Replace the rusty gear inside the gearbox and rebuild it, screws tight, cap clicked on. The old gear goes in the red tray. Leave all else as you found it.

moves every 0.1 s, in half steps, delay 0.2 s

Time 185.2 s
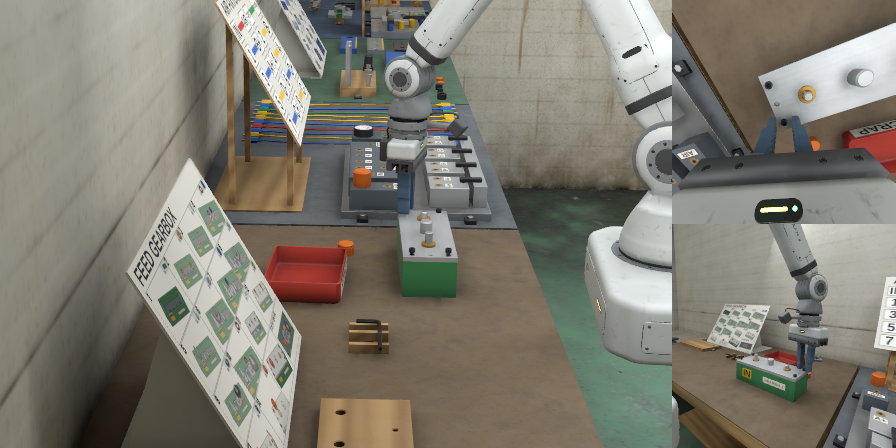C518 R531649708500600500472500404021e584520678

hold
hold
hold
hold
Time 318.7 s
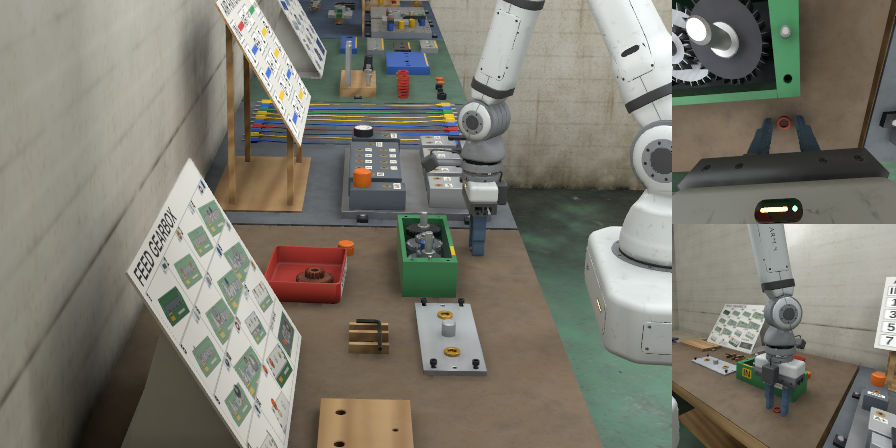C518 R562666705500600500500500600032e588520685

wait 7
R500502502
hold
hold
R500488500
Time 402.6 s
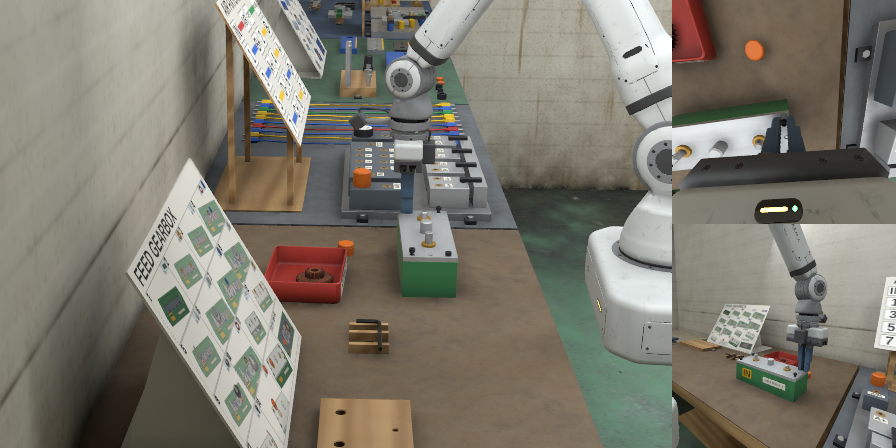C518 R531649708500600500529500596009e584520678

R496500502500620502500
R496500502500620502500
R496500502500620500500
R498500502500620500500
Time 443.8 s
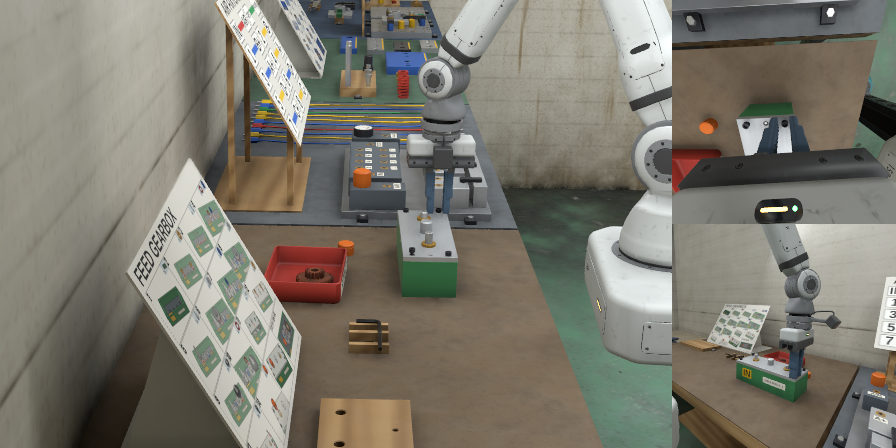C518 R545649707500600500597500524016e592516677

R502500500500380500500
R502500500502382500500
R500500500502382500500
R498500500500382500500
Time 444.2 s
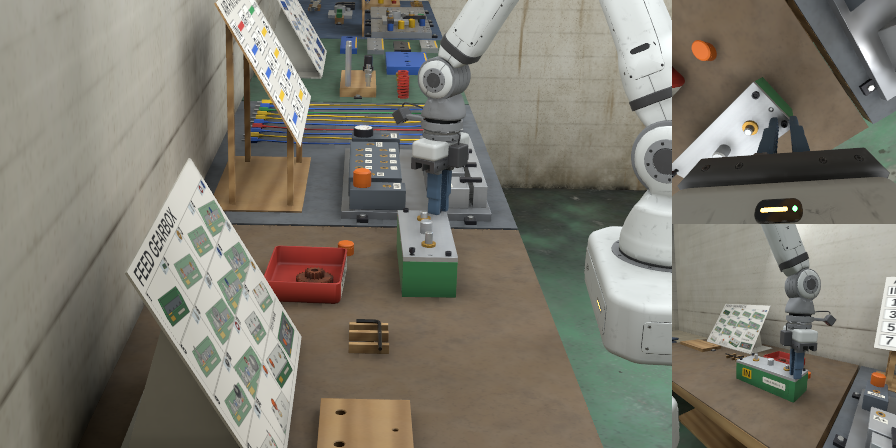C518 R545649707500600500542500591016e592516677

R500500500500382498500
R500500500500380500500
R500498500500380500500
R502498500500382500500
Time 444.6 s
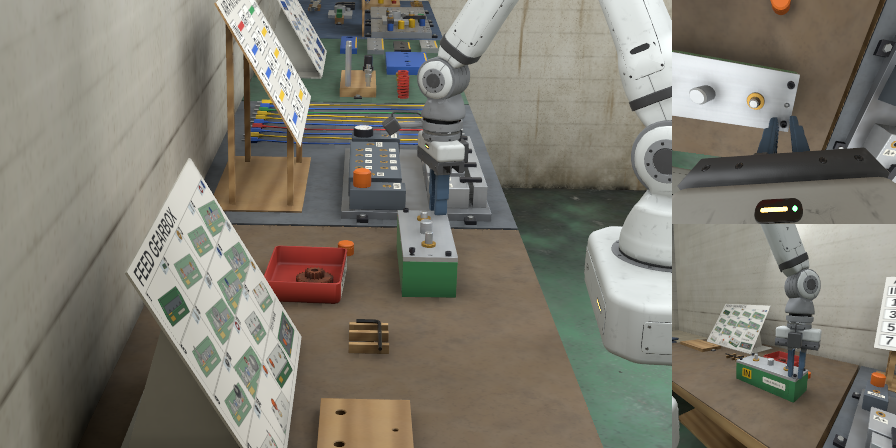C518 R545649707500600500455500589016e592516677

R500500500500382500500
R500500500500382500500
R500500500502382500500
R500500500500380500500
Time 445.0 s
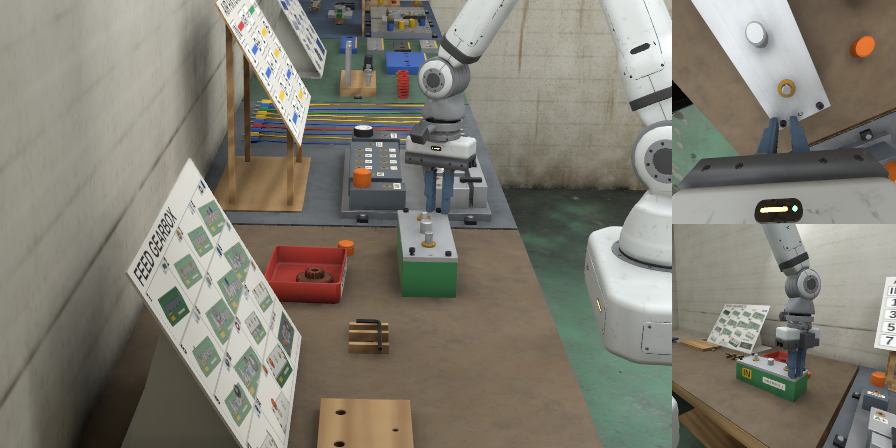C518 R545649707500600500402500521016e592516677

R500500500500380500500
R500500500500398500484
R500500500500482500500
R500500500500570500500
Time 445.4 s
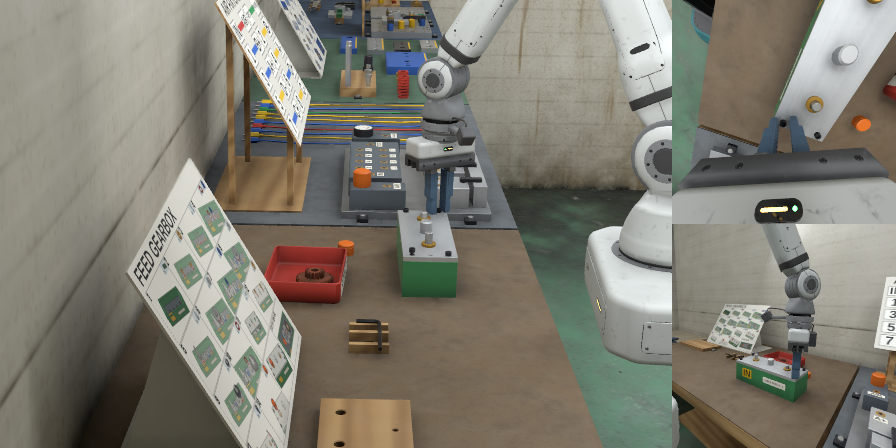C518 R545649707500600500420500440016e592516677

R500500500500610502500
R498500500500620502500
R498500500500620500500
R498500500500620500500
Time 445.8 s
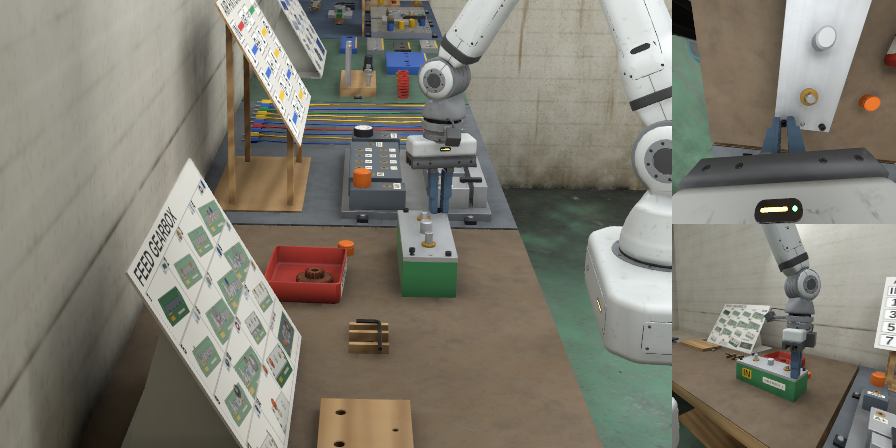C518 R545649707500600500400500503008e592516677

R498500500500620500500
R498500500500620500500
R498500500500620502500
R498500500500620502500
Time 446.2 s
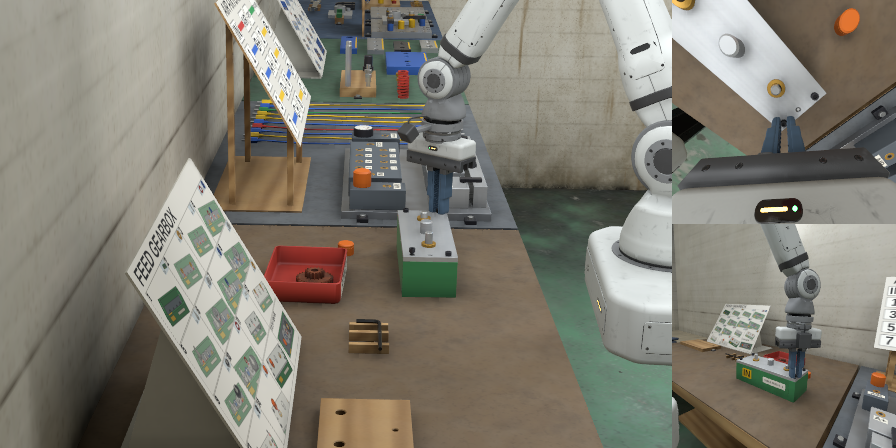C518 R545649707501600500440500580008e592516677

R498500500500620500500
R498500500500620500500
R498500500500620500500
R498500500500618500500
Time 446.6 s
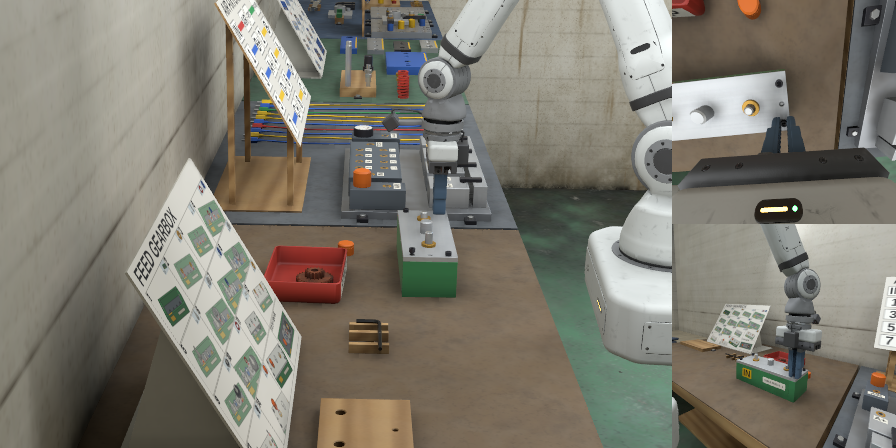C518 R545649707500600500526500597008e592516677

R498500500500618500500
R498500502500620500500
R498500502500620500500
R498500502500618500500
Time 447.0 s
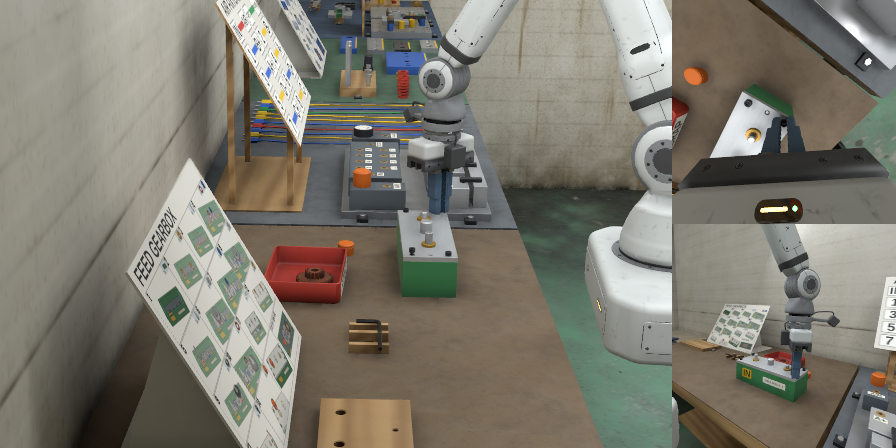C518 R545649707500600500592500540008e592516677

R498500502500618500500
R498500502502620500500
R498500502502620500500
R498500502500618500500
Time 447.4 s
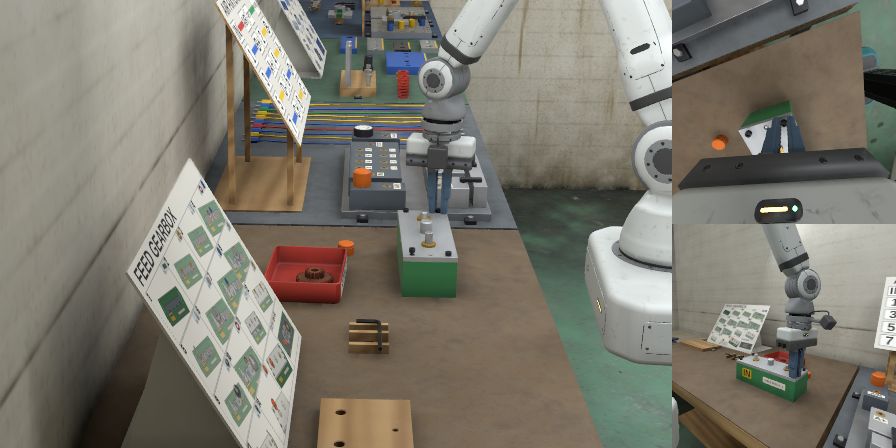C518 R545649707500600500588500453008e592516677

R500500502500618502500
R500500500500620500500
R498500500500620500500
R498500500500612500500
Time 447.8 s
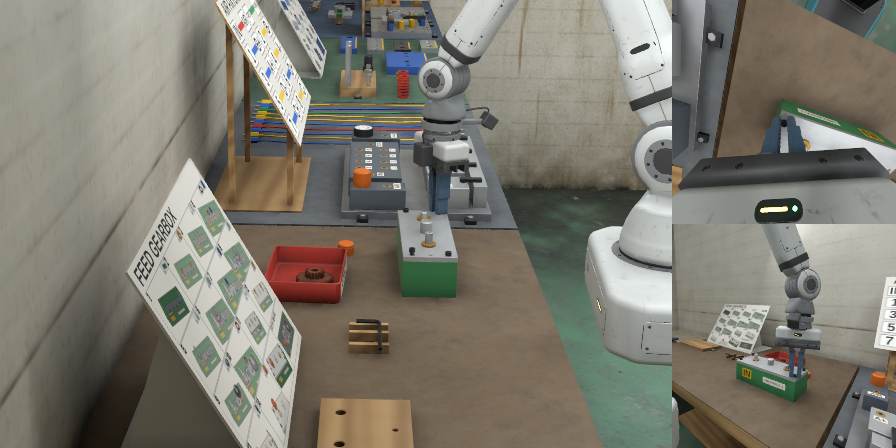C518 R545649707500600500519500402009e592516677

R500500500500570500500
R502500500500526500500
hold
hold
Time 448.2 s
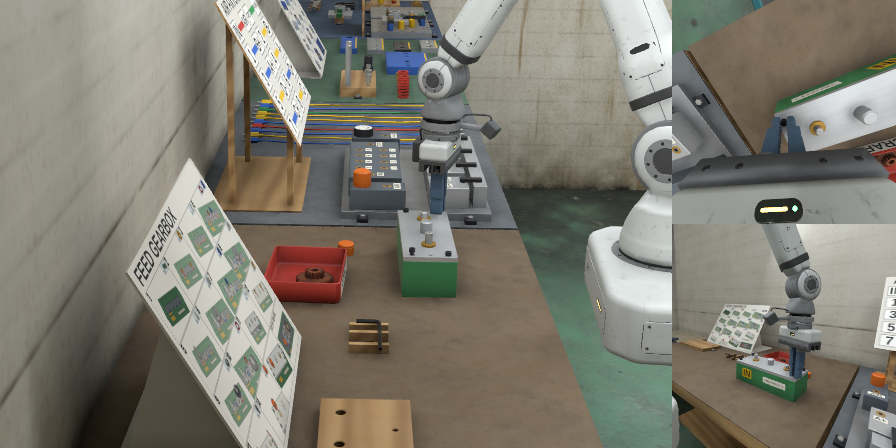C518 R545649707500600500467500406009e592516677

R502500500500500500512
hold
hold
R500500500
hold
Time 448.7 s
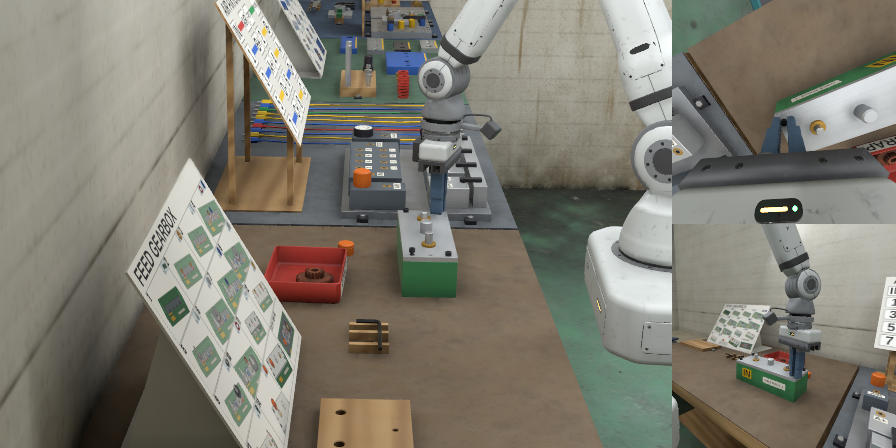C518 R545649707500600500466500406018e592516677

hold
hold
R500488500
R500478500500498500500
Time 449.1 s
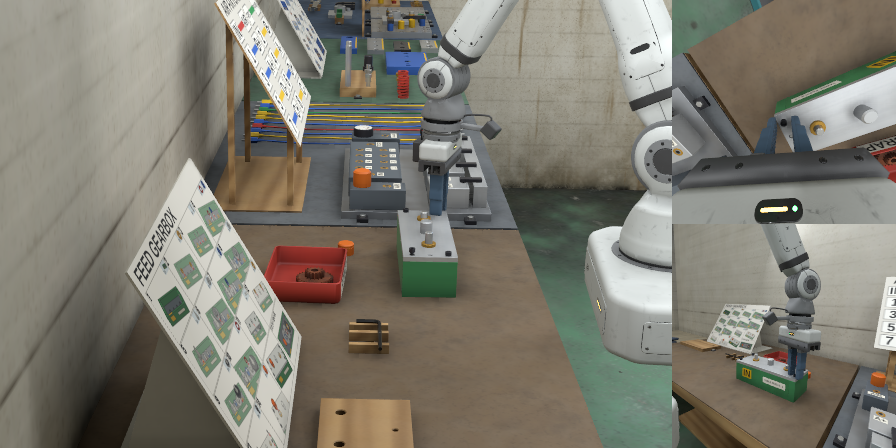C518 R545649707500600500466500406020e592516677

R500474498500492500500
R500478496500480500500
R496482488500450500500
R494484480500420500500
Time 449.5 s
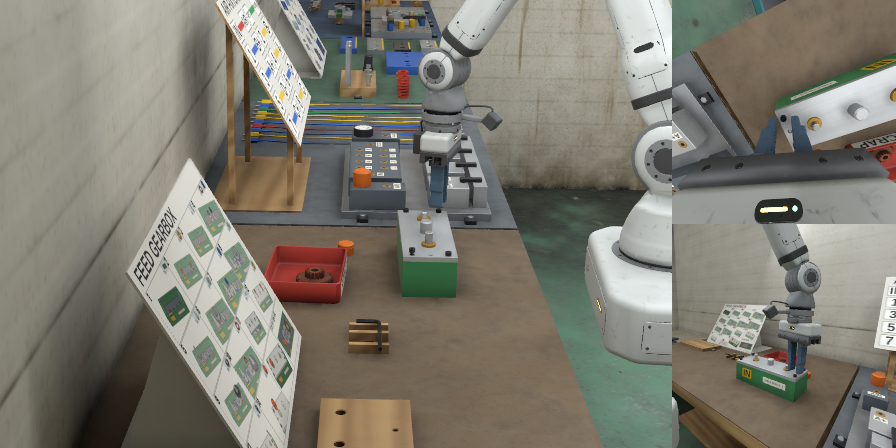C518 R545644707500600500473500404021e595514675

R492486474500402500500
R492488470500392500500
R492492468500388500500
R490494466500388500500
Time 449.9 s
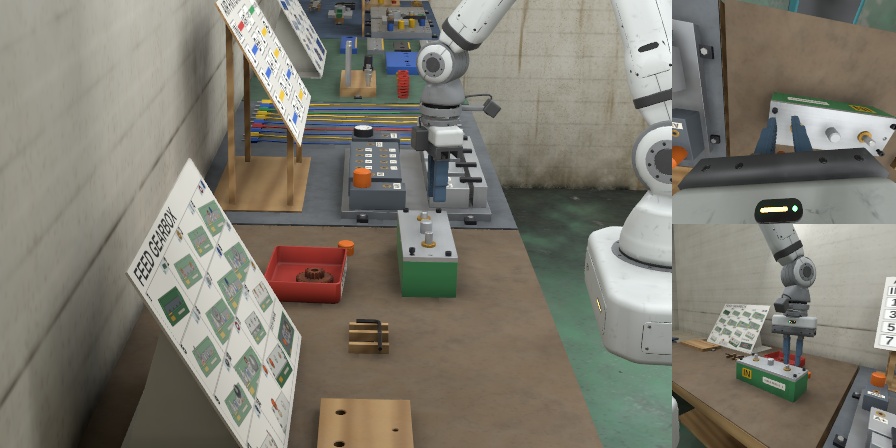C518 R543641702500600500542500409021e597513671

R490494466500388500500
R490494468500388500500
R490496468500388500500
R490498466500388498500
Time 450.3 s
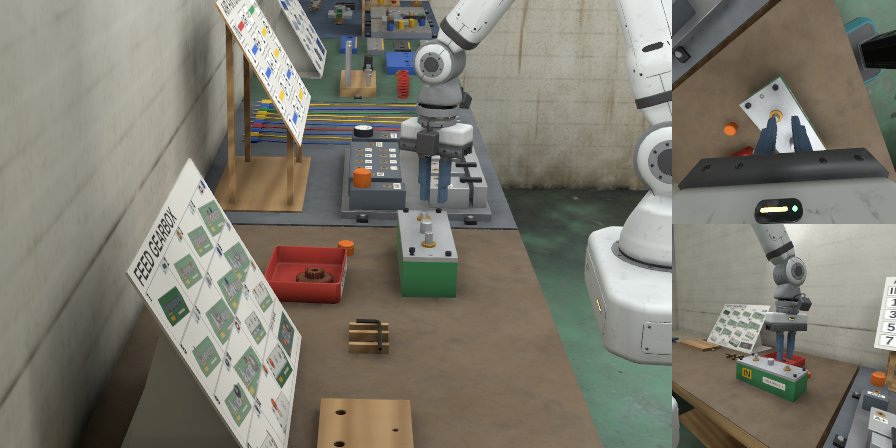C518 R541640694500600500596500471021e598512668

R490498466500386498500
R490496468498386500500
R490496468498388500500
R490496466500388500500
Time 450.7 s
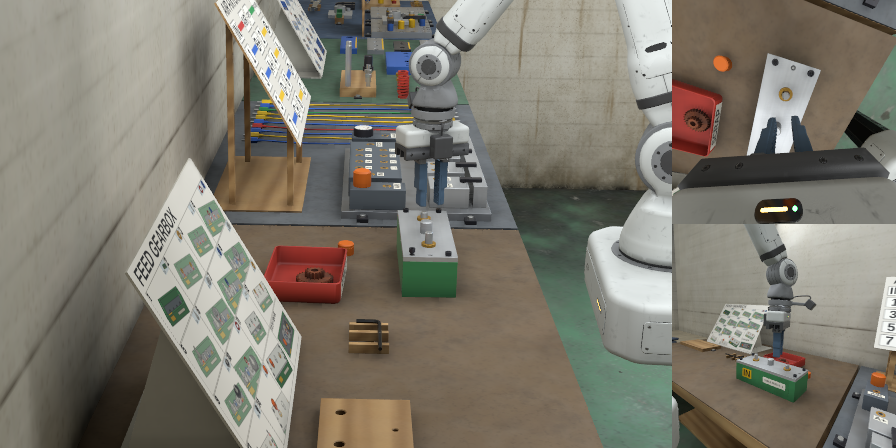C518 R539639687500600500584500554021e597512665

R490498466500388500500
R492498468500388500500
R490498468500388500500
R490498468500388500500
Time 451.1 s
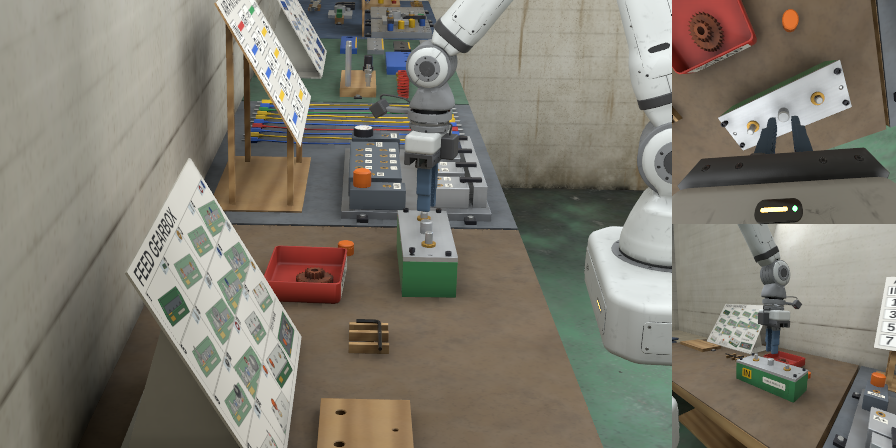C518 R537639680500600500515500599021e597512663

R490498468500388500500
R490498466500388500500
R490498466500388500500
R490498468500386500500
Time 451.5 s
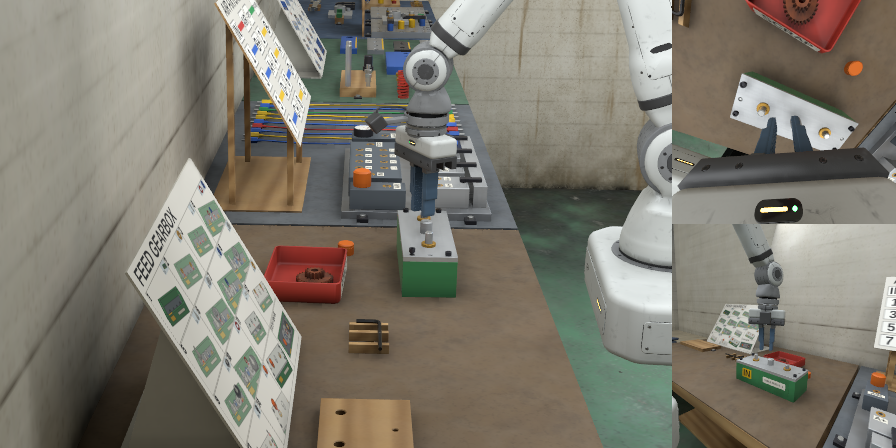C518 R535638673500600501436499577021e597512660

R490500468500386500500
R490500468500388500500
R490502466500388500500
R490504466500388500500
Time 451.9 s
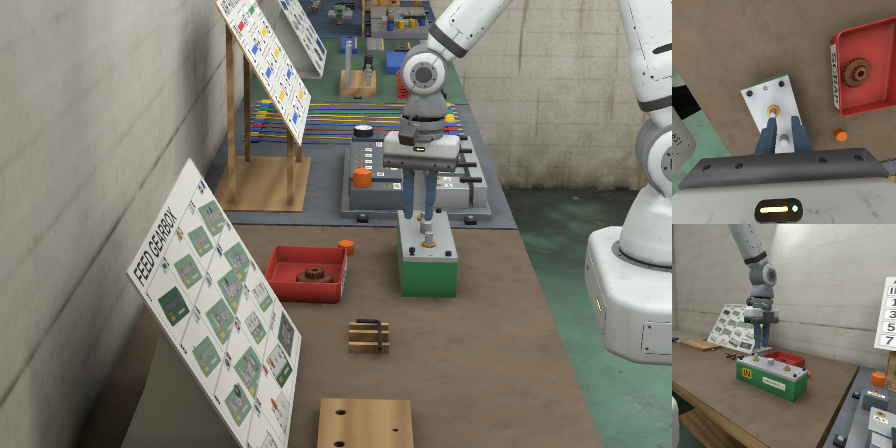C518 R533638666500600501400500502021e596512658

R490508468500388500500
R490512468500390500500
R492516472500396500500
R494518478498408500500
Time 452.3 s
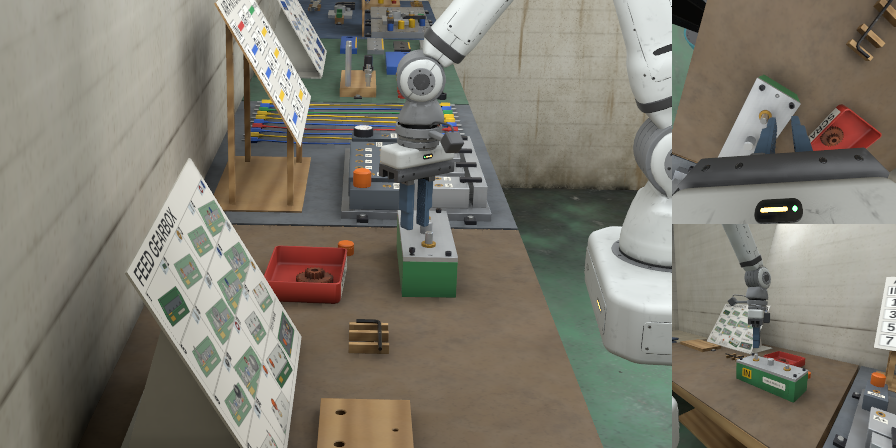C518 R531640658500600500432500427021e593513655

R496518486498438500500
R498514494500468500500
R500508498500486500500
hold
